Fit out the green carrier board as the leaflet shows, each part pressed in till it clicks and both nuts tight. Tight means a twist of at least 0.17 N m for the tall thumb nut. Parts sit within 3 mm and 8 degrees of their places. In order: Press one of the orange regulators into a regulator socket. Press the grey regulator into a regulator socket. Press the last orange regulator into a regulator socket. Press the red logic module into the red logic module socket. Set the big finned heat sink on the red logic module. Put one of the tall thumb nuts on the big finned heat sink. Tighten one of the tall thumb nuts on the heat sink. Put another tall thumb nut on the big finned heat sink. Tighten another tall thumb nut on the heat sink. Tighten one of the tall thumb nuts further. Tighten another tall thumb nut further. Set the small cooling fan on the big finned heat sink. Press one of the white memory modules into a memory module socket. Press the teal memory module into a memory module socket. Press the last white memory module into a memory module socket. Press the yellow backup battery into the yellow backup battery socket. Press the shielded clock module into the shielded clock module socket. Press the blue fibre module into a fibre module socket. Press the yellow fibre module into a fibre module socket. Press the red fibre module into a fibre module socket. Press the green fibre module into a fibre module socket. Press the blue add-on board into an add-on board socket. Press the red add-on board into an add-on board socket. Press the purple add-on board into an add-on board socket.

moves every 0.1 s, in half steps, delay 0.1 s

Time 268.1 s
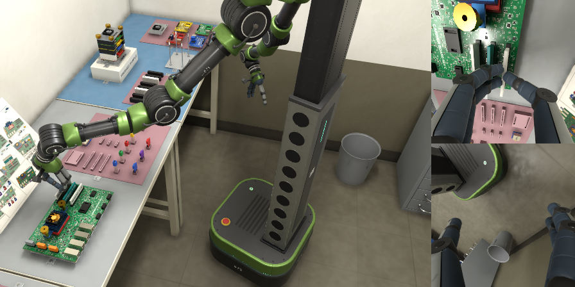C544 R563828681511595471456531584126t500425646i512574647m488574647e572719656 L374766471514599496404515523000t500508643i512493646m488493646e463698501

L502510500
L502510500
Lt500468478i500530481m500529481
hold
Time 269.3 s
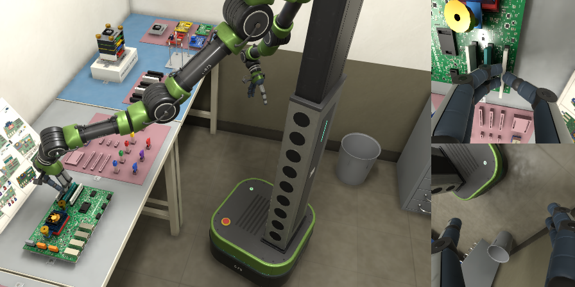C544 R564828682511595471456531584126t500425646i512574647m488574647e572719656 L374769471513599496404514523000t500507642i512492646m488492645e461696501

hold
hold
L506520499t500483491i500516493m500516493
L506506499t500501500i500501500m500501500
L506500499t500501500i500499500m500499500
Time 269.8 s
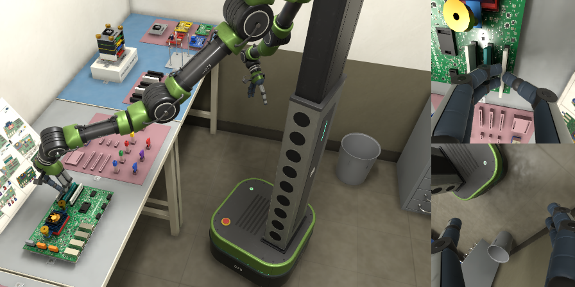C544 R563828682511595471456531584126t500425646i512574647m488574647e572719656 L374769471514599496404514523000t500507642i512492646m488492645e461696501

L506492499t500502500i500498500m500498500
L506472501t500503500i500497500m500497500
L508452501t500508501i500492500m500493500
L519436506500498500500t500511502i500492500m500492500
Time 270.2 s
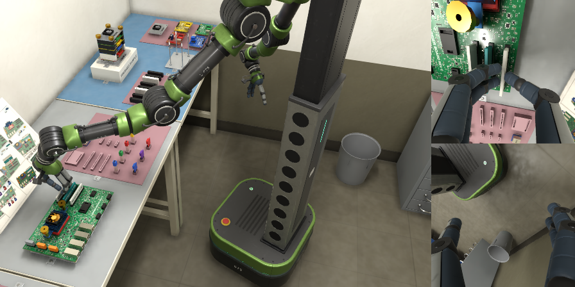C544 R563828681512595471456531584126t500425646i512574647m488574647e572719656 L374767471514599496404515523005t500511643i512488646m488488646e463698501

L529430509500496500500t500507502
L539436514500494500500t500504502m500497501
L544444516500494500500m500498501
L541460514500494500500
